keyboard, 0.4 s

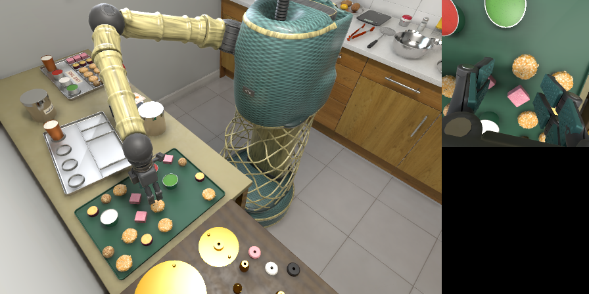R -233 837 535, 0 100 0, 57 0 -82, 69. Base. Camera 938, 2 74 67, 100 -2 0

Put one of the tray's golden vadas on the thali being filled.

> d14 f28 s10
